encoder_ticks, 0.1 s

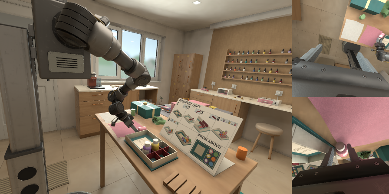R joints 68 -12 -139 92 -77 -56 46, 445 -79 39, 63 -13 -76, 20 98 -1, 42. L joints -19 138 24 112 -67 40 139, 429 428 527, 0 0 -100, 0 -100 0, 110. Torso joints 913. Base. Camera -28 -772 466, 60 76 -22, 79 -60 8
2824,1914,469,3090,1177,1412,2567,42,1837,3618,2323,3325,1281,2501,3629,110,913,0,0,2048

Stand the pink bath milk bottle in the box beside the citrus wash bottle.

2807,1936,485,3061,1219,1393,2495,42,1838,3617,2323,3325,1280,2501,3628,110,913,0,0,2048
